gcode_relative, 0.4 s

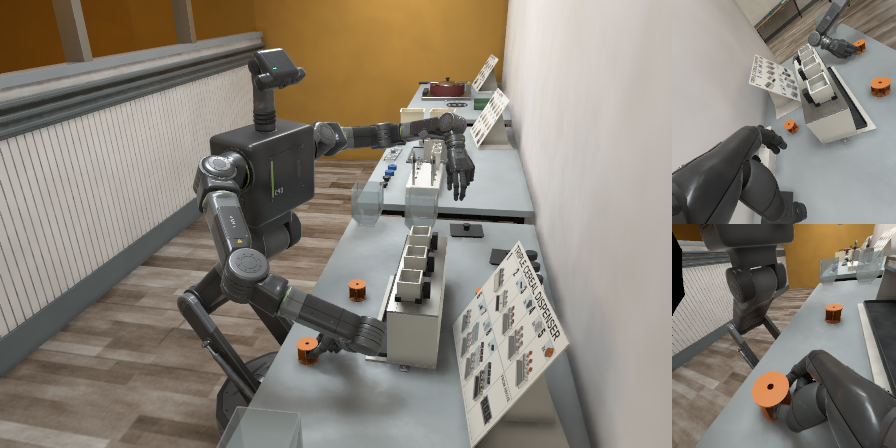R 355 -261 26, -63 -32 -71, -45 89 0, 5, tips 15 31 124, 16 60 125, 6 44 71, -10 40 63, -21 39 56. L 438 403 252, 0 -2 -100, -64 77 -1, 79, tips 15 0 124, 23 -94 126, 6 -94 126, -9 -40 67, -22 -39 60. Base. Camera 1033 -1081 831, -54 74 -40, 82 57 -4

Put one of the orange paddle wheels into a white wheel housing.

T1 G91 G1 X-0.4 Y0.1 Z8.3 A0.0 B0.0 C0.0 S0.0
T1 M100 (thumb) -0.4 1.2 -0.4
T1 M100 (ring) -0.9 1.0 -2.1
T1 M100 (little) -0.2 1.1 -1.6
T2 G91 G1 X0.0 Y0.0 Z0.0 A0.0 B0.0 C0.0 S79.6
